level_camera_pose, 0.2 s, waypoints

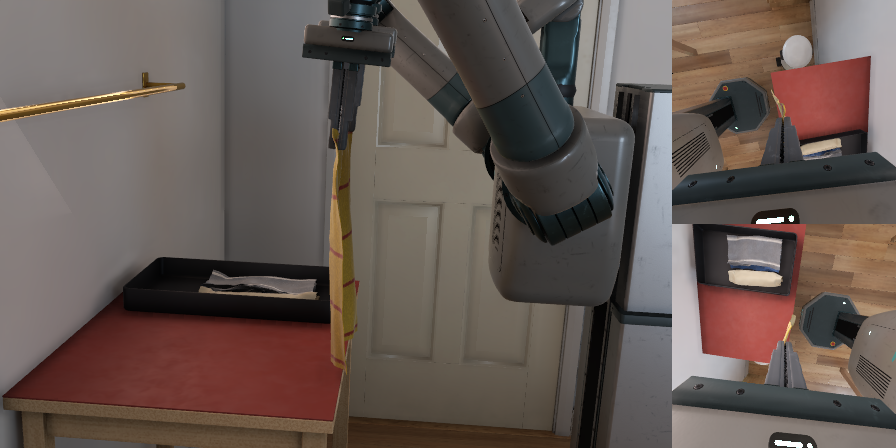R 25 128 1299, -7 100 1, 99 7 -11, 2. L 8 139 1146, -8 100 0, -99 -8 10, 2. Base. Camera 539, 1 23 97, 100 -3 0
R506532575493600501599507489002 L502535537492600500401492510002 B500500500

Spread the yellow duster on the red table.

R506532575493600501599507489000 L502535537493600500401493510004
